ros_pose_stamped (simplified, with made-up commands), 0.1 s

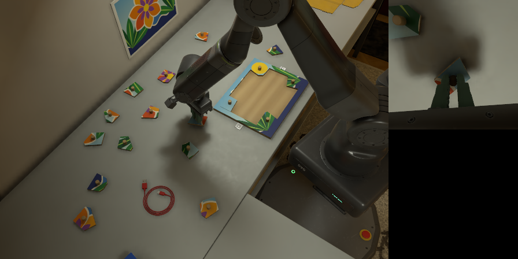R 286 -424 32, 0 0 -100, 0 -100 0, 11. Base. Camera 653 114 937, -30 -47 -83, -77 63 -8
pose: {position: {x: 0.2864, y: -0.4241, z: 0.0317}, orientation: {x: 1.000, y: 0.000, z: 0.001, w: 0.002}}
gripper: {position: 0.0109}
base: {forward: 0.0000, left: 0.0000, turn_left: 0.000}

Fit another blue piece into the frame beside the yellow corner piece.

pose: {position: {x: 0.2816, y: -0.4242, z: 0.0542}, orientation: {x: 1.000, y: -0.018, z: 0.001, w: 0.002}}
gripper: {position: 0.0000}
base: {forward: -0.0001, left: 0.0001, turn_left: 0.000}
